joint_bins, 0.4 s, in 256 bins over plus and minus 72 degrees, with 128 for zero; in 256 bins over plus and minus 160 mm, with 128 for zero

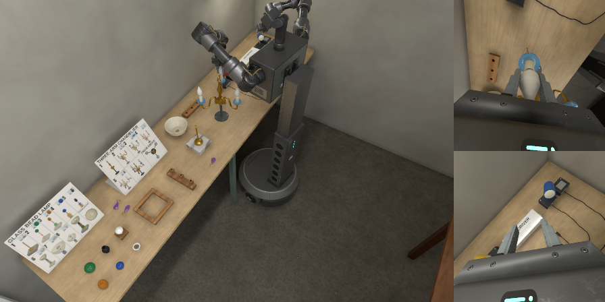R joints 116 63 -125 120 -67 -35 -9, 538 -480 328, 57 -29 -77, -47 -88 -1, 46. L joints 119 4 -128 110 -49 19 -64, 460 79 307, -3 2 -100, -97 -23 3, 34. Torso joints 935. Base. Camera -785 1344 1752, 41 -43 -80, -75 -66 -4

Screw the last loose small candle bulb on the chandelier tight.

128 128 128 128 127 128 129 107 128 129 129 128 127 128 135 104 127 128 128 128
